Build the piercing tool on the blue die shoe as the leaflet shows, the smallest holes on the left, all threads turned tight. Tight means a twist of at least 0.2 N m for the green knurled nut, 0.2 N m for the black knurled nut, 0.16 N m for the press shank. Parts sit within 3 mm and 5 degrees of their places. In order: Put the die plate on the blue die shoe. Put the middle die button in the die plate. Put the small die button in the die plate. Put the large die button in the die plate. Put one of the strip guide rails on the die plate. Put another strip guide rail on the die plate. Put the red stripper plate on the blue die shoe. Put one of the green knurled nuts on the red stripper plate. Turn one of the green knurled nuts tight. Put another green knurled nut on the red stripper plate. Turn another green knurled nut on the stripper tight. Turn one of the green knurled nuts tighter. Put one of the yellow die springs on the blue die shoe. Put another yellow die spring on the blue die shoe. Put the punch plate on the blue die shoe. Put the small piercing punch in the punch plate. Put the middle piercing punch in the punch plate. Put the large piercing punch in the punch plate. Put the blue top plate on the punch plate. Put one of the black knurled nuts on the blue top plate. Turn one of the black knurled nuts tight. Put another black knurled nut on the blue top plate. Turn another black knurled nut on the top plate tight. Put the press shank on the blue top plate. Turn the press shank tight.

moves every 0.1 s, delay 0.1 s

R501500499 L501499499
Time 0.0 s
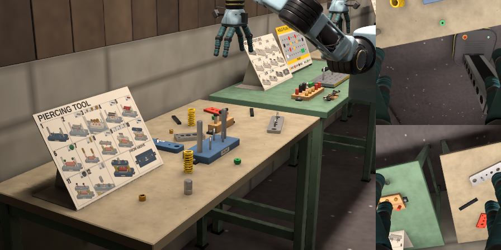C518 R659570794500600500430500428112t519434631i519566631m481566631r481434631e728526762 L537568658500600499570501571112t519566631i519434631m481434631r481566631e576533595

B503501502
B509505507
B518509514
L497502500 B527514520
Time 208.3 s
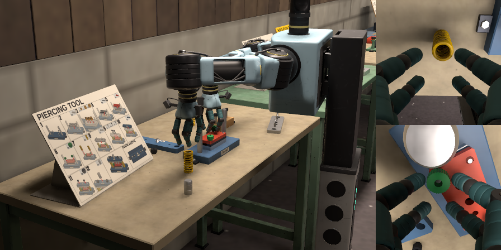C518 R519648700500600500557500418027t519479631i519522631m481517630r481483630e568587759 L498639640500600500553500585033t519525631i519475631m481475631r481525631e497567565

R509499495500437500500e498490501
R510499497500437500500
R509500498500447500500t500502500i500496499m500497500r500503500
R506500499500466500500t500510497i500483494m500484495r500516495
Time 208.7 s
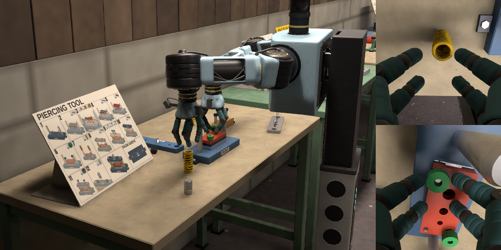C518 R522647699500600500597500474027t519479631i519522631m481521631r481479631e568584759 L498639640500600500553500585033t519525631i519475631m481475631r481525631e497566565

R502500500500494500500t500504500i500496500m500496500r500504500
R497499501500523501500t500507498i500489497m500491497r500509497
R494499502500545501500t500514494i500478490m500485492r500515492
R493500503500557500500t500517492i500473486m500480489r500520489
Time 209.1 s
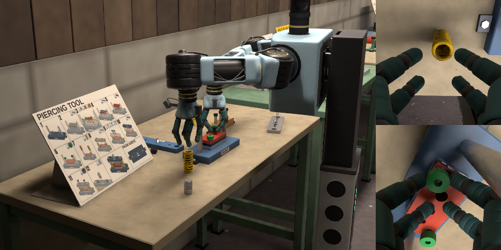C518 R523647698500600500600500494020t519482631i519518631m481513629r481488629e568584759 L499639640500600500553500585033t519525631i519475631m481475631r481525631e497566565

R493500504500562500500t500514494i500477489m500489494r500511494
R493499506500563500500t500512495i500479491m500493497r500507497
R494499507500563500500t500511496i500481492m500494498r500506498
R496499508500564500500m500495498r500505498e503503501
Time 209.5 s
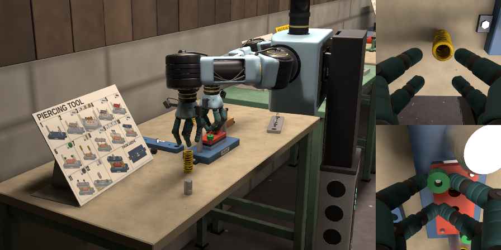C518 R520648699500600500581500441018t519483630i519517630m481506626r481494626e568586759 L498639640500600500553500585033t519525631i519475631m481475631r481525631e497566565

R497499509500564500500t500510496i500482492
R499499510500564500500i500482493m500495498r500505498
R500499508500553500500t500505498i500491497m500498499r500502499
R501499506501534500500t500501500i500501500m500499500r500501500
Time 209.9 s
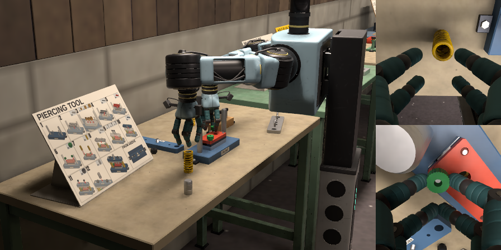C518 R519648702500600500515499401019t519482630i519517630m481506626r481494626e570587759 L498639640500600500553500585033t519525631i519475631m481475631r481525631e497566565

R501499501501506500500t500498500i500502500m500502500r500498500
R501500496500476500500t500498500i500502500m500502500r500498500
R502500492500455500500t500498500m500502500r500498500
R503500491500443500500
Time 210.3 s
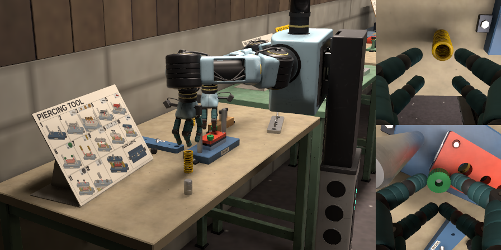C518 R519648703500600500496500400023t519481630i519520631m481508627r481492627e570588760 L499639640500600500553500585033t519525631i519475631m481475631r481525631e497566565

R504499491500438500500
R506499491500437500500i500499500e495491500
R508499492500436500500i500501500m500507502r500493502
R509499493500436500500i500501500
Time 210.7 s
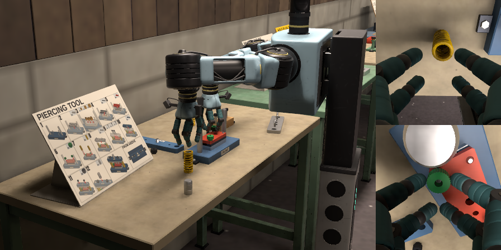C518 R519648701500600500557500418025t519480630i519520631m481509627r481491627e568587759 L498639640500600500553500585033t519525631i519475631m481475631r481525631e497566566

R509500495500436500500i500501500
R510500497500437500500m500503501r500496501
R509500498500448500500t500503501i500496500m500502502r500498502
R506499499500466500500m500501502r500499502
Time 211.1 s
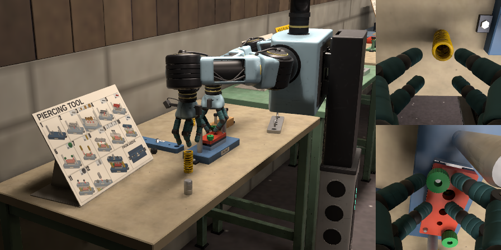C518 R522648699500600500597500475025t519480630i519521631m481515629r481484629e568584759 L498639640500600500553500585033t519525631i519475631m481475631r481525631e497566565

R502499500500494500500t500503501i500496500r500500502
R497500501500523500500t500507497i500488496m500490497r500510497
R494500501500545500500t500515493i500476489m500478490r500522490
R493500502500557500500t500516493i500475488m500478489r500522489
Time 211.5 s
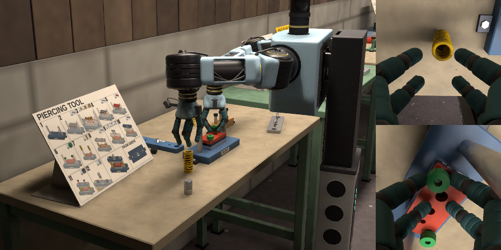C518 R523648699500600500600500494020t519482631i519518631m481515630r481485630e568584759 L498639640500600500553500585033t519525631i519475631m481475631r481525631e497566565

R493499504500562500500t500514495i500477490m500487494r500513494e499502499
R493499506500563501500t500512496i500480492m500492497r500508497e501503500
R494499507500564501500t500511497i500482493m500494498r500506498e502504500
R496499508500564500500t500510497i500484494m500496498r500504498e504506501
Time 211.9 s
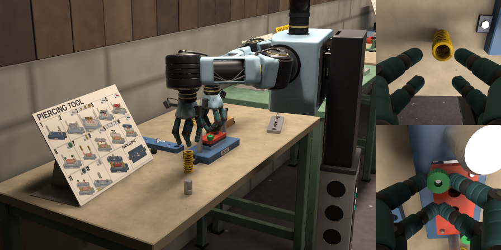C518 R520648700500600500576500435018t518483630i519517630m481506627r481494627e568585759 L498639640500600500553500585033t519525631i519475631m481475631r481525631e497566565

R497500509500564500500t500508497i500486495m500497499r500503499e504505501
R498500509500563500500t500507498i500488496m500499500r500501500
R500499508500553500500t500506498i500490497m500501500r500499500
R501499505500534500500t500505499i500491498m500502501r500498501
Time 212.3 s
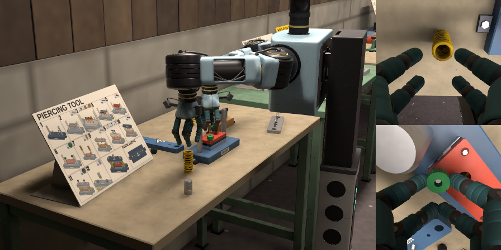C518 R519648702500600500524500403019t518482631i519518631m481506627r481493628e569587759 L498639640500600500553500585033t519525631i519475631m481475631r481525631e497566565

Ri500492498m500502501r500498501
Rt500504499i500492498m500502501r500498501
Ri500493498m500503501r500497501
R501500500t500503499i500495498m500503501r500496501
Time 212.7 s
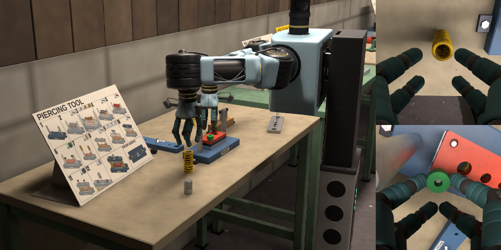C518 R519648704500600500485500401020t518482631i519518631m481509629r481491629e570588760 L499639640500600500553500585033t519525631i519475631m481475631r481525631e497566565

Rt500502500i500496499r500498501
Rt500501500i500499500m500499500r500501500
R501500500500497500500t500499500i500501500m500499499r500501499
R501500497500481500500t500497500i500503500m500502500r500499500
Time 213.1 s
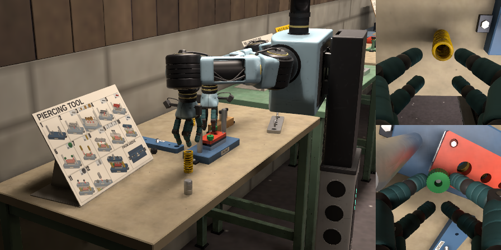C518 R519648704500600500485500401021t518481631i519519631m481511629r481489630e570588760 L499639640500600500553500585033t519525631i519475631m481475631r481525631e497566565

R501500494500462500500t500496500i500504500m500503500r500497500
R502499491500447500500t500497500m500503500
R503499491500440501500t500500499i500501500m500506501r500494501
R505499491500438501500m500507501r500493501
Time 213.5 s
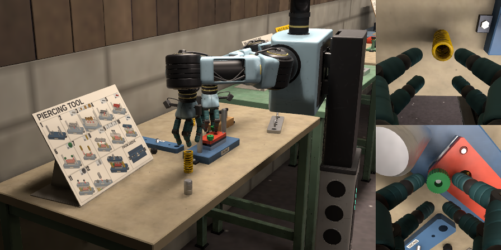C518 R519648702500600500526500403029t518478631i519523632m481513629r481487629e569587759 L498639640500600500553500585033t519525631i519475631m481475631r481525631e497566565

R507500492500437500500t500501500m500507501r500493501e495492499
R508500493500436500500m500505501r500495501
R509499494500436500500i500499500m500503501
R510499496500436500500
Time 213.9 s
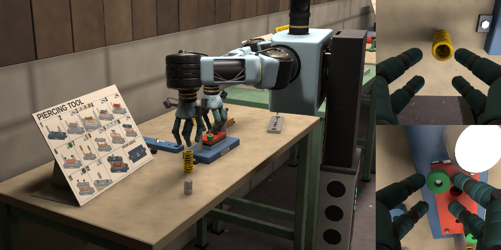C518 R520648699500600500582500443028t518479631i519523632m481520630r481480631e568585759 L498639640500600500553500585033t519525631i519475631m481475631r481525631e497566565

R510499497500440500500t500505500i500494499m500497500r500504500
R508500499500457500500m500496500
R504500499500479500500t500503499i500494498m500496499r500504499
R500500500500510500500t500508497i500486495m500488496r500512496
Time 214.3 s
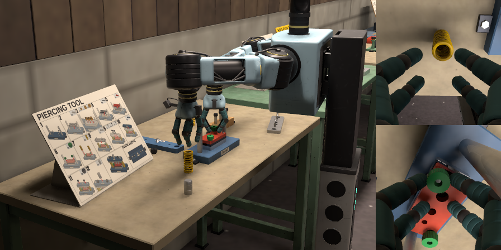C518 R523648699500600500600500496022t518481631i519519631m481519631r481482631e568584759 L498639640500600500553500585033t519525631i519475631m481475631r481525631e497566565

R496500501500535500500t500513494i500479491m500481492r500519492
R493499502500552500500
R492499503500560500500t500514495i500479492m500490496e498503498
R493499505500563500500t501512496i500481493m500494498r500506498
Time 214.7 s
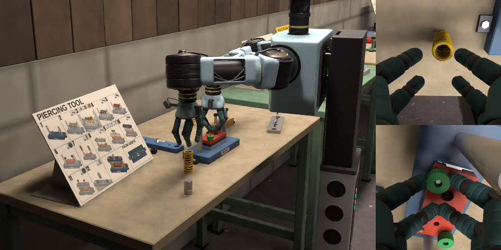C518 R522648699500600500596500472018t518483630i519517630m481506626r481494626e568585759 L498639640500600500553500585033t519525631i519475631m481475631r481525631e497567565

R494499506500563500500m500495498r500505498
R495499507500563500500t500511496i500483493m500496498r500504498
R496499508501564500500t500510497i500485494m500497499r500503499
R498499509501564500500t500509498i500486495m500499500r500502500
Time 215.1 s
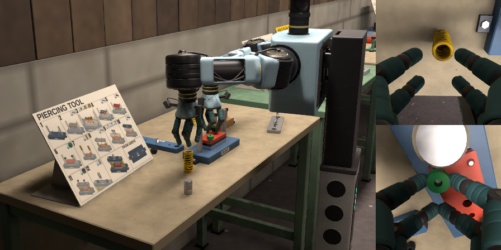C518 R519648701500600500548499413019t518483630i519518631m481506627r481494627e568586759 L498639640500600500553500585033t519525631i519475631m481475631r481525631e497566565

R499499509500561500500t500506499i500490497r500501500
R500500507500544501500t500502499i500496499m500499499r500501499
R501500504500521501500t500499499i500501500m500500499r500499499
R501500498500490500500t500497500i500503500m500503500r500497500
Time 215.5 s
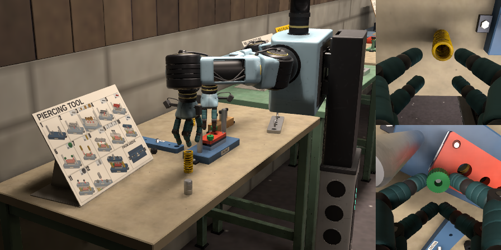C518 R519648703500600500490500401020t518482631i519518631m481507627r481493627e570588760 L499639640500600500553500585033t519525631i519475631m481475631r481525631e497566565

R501500494500465500500t500497500e494494498
R502500492500448500500t500498500
R504499491500440500500t500501500m500506501r500494501
R506499491500437500500t500501500m500508502r500491502
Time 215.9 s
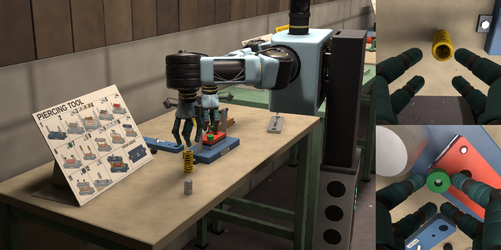C518 R519648702500600500525500403026t518479631i519521631m481510627r481490627e569587759 L498639640500600500553500585033t519525631i519475631m481475631r481525631e497567565

R507499491500436500500t500500501m500509503r500491503
R508499493500436500500m500507503r500493503
R509500494500437500500t500499500
R510500496500437500500m500503501r500497501
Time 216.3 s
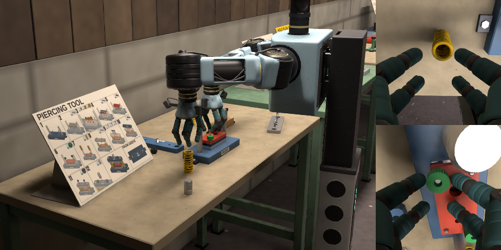C518 R521648699500600500582500443026t518479631i519521631m481519630r481481631e568586759 L499639640500600500553500585033t519525631i519475631m481475631r481525631e497567565

R510499497500440500500t500504500i500496500m500497500r500503500e500491502
R508499499500456500500t500507498i500491497m500491497r500509497
R504499500500479500500t500504500i500496500m500497500r500503500
R500500500500510500500t500506498i500491497m500492497r500508497
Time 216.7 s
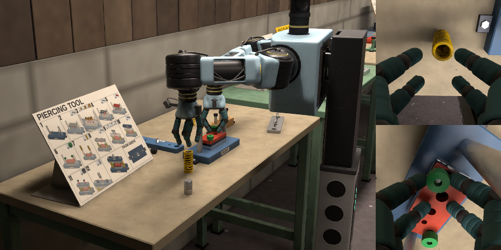C518 R523648698500600500600500496021t518481631i519519631m481517630r481483630e568584759 L498639640500600500553500585033t519525631i519475631m481475631r481525631e497566565

R495499501500535500500t500511496i500483494m500487495r500513495
R493500502500552500500t500513495i500481492m500485493r500516493
R492500503500560501500m500489496r500511496
R493499505500563501500t500511497i500483494m500496499r500505499
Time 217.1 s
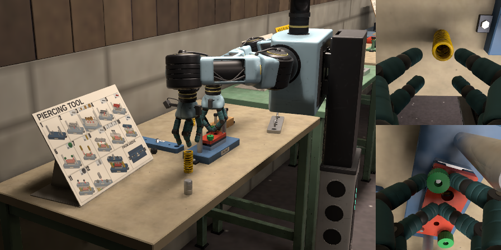C518 R521648699501600500593499464019t518483630i519517631m481506626r481494627e568584759 L498639640500600500553500585033t519525631i519475631m481475631r481525631e497566565

R494499506500563500500t500509497i500485495m500497500r500502499
R495499508500563500500t500508498i500487496m500499500r500501500
R496500509500564500500t500507498i500490497m500501501r500499501e503503501
R498500509500564500500t500505498i500492497m500503501r500497501
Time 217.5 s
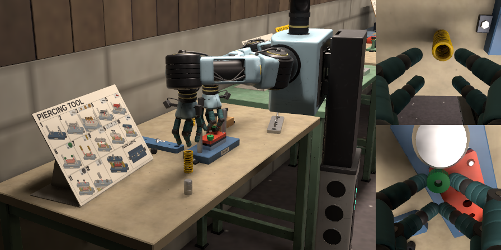C518 R519648701500600500548500413019t518482631i519518631m481507628r481493628e568587759 L498639640500600500553500585033t519525631i519475631m481475631r481525631e497566565

R499500509500561500500t501504499i500493498m500505501r500496501
R500500507500544500500t501503499i500495498m500505501r500495501
Rm500504501r500496501
Rt500504499i500493498m500501500r500499500
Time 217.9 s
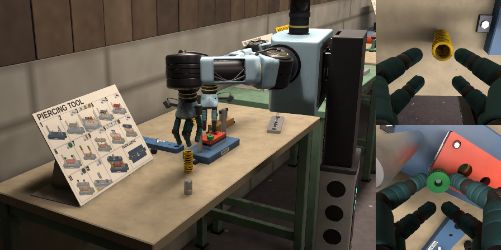C518 R519648704500600500490500401020t519482631i519518631m481512629r481489629e570588760 L499639640500600500553500585033t519525631i519475631m481475631r481525631e497566565

Rt500506498i500489497m500496499r500504499
Rt500507498i500487496m500494498r500506498
hold
Rt500504499i500494498m500499500r500501500
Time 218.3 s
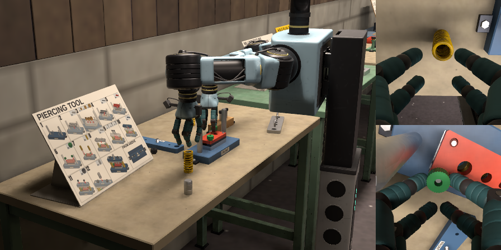C518 R519648704500600500485500401019t519482631i519518631m481509628r481492628e570588760 L499639640500600500553500585033t519525631i519475631m481475631r481525631e497566565

Rt500499500i500501500m500504501r500497501
R501499498500490500500t500498500i500503500m500506501r500494501
R501499495500471500500t500496500i500503500m500507501r500493501
R502499492500454500500
R503500491500443500500t500499500m500505501r500495501
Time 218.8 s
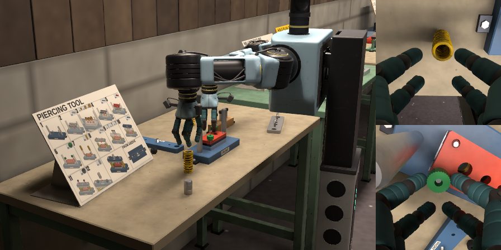C518 R519648704500600500490500400024t519480631i519520631m481512629r481489629e570588760 L499639640500600500553500585033t519525631i519475631m481475631r481525631e497566565

R505500491500438500500m500505501r500494501
R506500491500437500500m500505501r500494501
R508499492500436500500m500504501e496491500
R509499493500436501500m500503501r500497501
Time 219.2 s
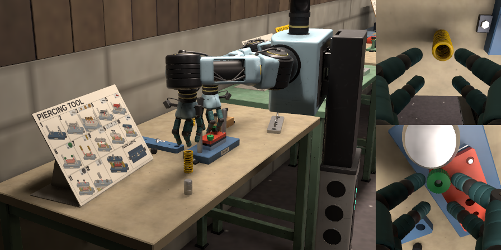C518 R519648701500600500550500413027t519479631i519522631m481518630r481482630e568587759 L498639640500600500553500585033t519525631i519475631m481475631r481525631e497566565

R510499495500437501500
R510500497500437500500
R509500498500447500500t500505500i500495500m500496500r500504500
R506500499500466500500
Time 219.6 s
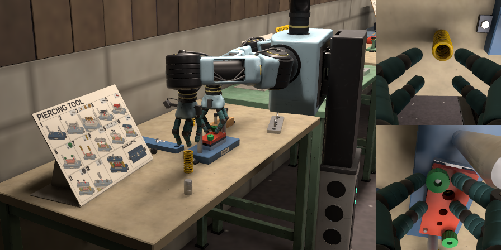C518 R522648699500600500597500475027t519479631i519522631m481521631r481479631e568584759 L498639640500600500553500585033t519525631i519475631m481475631r481525631e497566565

R502499500500494500500t500501500i500499500m500499500r500501500
R497499501500524500500t500505498i500492497m500493498r500507498
R494500502500545500500t500510495i500483493m500485494r500515494
R493500502500557500500t500514495i500479491m500481492r500519492
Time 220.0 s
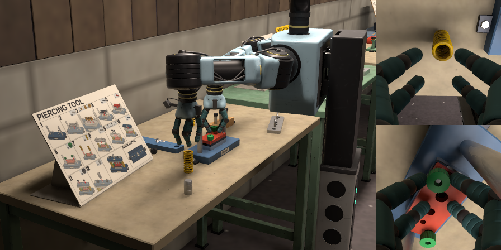C518 R523648699500600500600500494021t519481631i519519631m481517630r481483630e568584759 L498639640500600500553500585033t519525631i519475631m481475631r481525631e497566565

R493499504500562500500t500512495m500487494r500513494e499504498
R493499505500563500500t500513496i500479492m500492497r500508497e500504499
R494499507500563500500t500512496i500481493m500494498r500506498e501503500
R496499508500564500500m500495498r500505498
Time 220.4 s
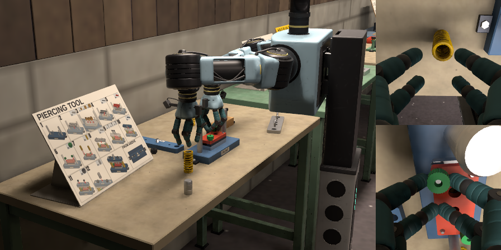C518 R520648700500600500576500435018t519483630i519518630m481506626r481494626e568586759 L498639640500600500553500585033t519525631i519475631m481475631r481525631e497566565

R497499509500564500500t500511497i500483494m500496499r500504499
R499499509500564500500t500509497i500485494m500498499r500502499
R500499508500553500500t500505499i500492498m500499500r500501500
R501500505501534500500t500500499i500500499m500500499r500500499
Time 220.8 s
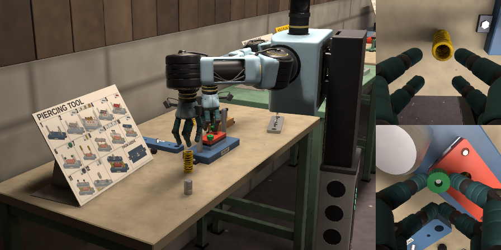C518 R519648702500600500515500401019t519483631i519518631m481506627r481494627e569587759 L498639640500600500553500585033t519525631i519475631m481475631r481525631e497567565

R501500501501506500500t500498500i500502500m500502500r500498500
R501500496500476500500t500497500i500503500m500503500r500497500
R501499493500455500500i500502500
R502499491500443500500
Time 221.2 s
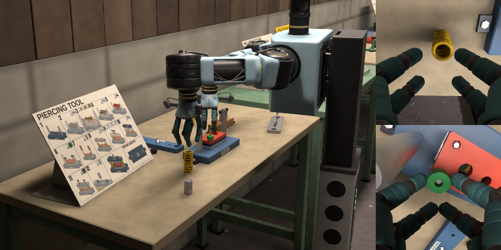C518 R519648703500600500496500400024t519481631i519520631m481508627r481492627e570588760 L499639640500600500553500585033t519525631i519475631m481475631r481525631e497567565

R504499491500438500500m500507502r500493502e494493498
R506500491500437500500m500509503r500491503e495492499
R508500492500437500500m500509503r500491503e496493499
R509500493500437500500t500499500m500507502r500493502e497492500
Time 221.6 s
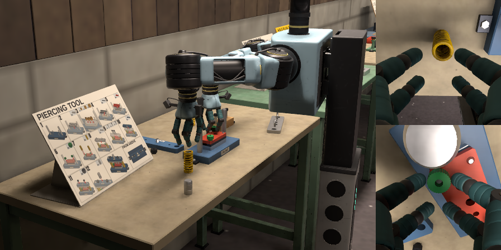C518 R519648701500600500557500418026t519479631i519522631m481514629r481486629e568586759 L498639640500600500553500585033t519525631i519475631m481475631r481525631e497566565

R510499495500436500500
R510499497500436500500
R509499498500447500500t500504500i500495500m500497500r500503500
R506500499500466500500
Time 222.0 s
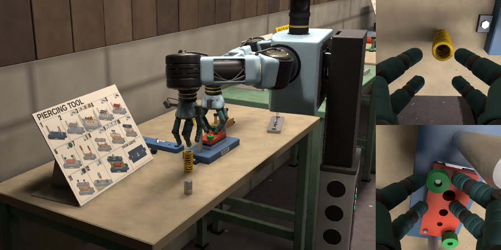C518 R522648699500600500597500475027t519478631i519522631m481521631r481479631e568584759 L498639640500600500553500585033t519525631i519475631m481475631r481525631e497566565

R502500500500494500500t500504500
R497500500500524500500t500504498i500492497m500493498r500507498
R494500501500545500500t500511495i500481492m500483493r500517493
R493500502500557500500t500516493i500474488m500477489r500523489
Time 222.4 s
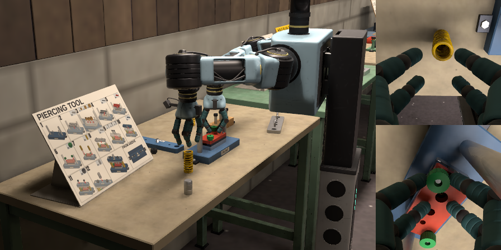C518 R523648699500600500600500494021t519482631i519519631m481516630r481484630e568584759 L499639640500600500553500585033t519525631i519475631m481475631r481525631e497566565

R493499504500562500500t500514494i500477489m500484492r500516492
R493499506500563501500t500514495i500477490m500490496r500510496
R494499507500564501500t500513496i500479491m500492497r500508497e502502501
R495499508500564500500m500493497r500507497e503504501
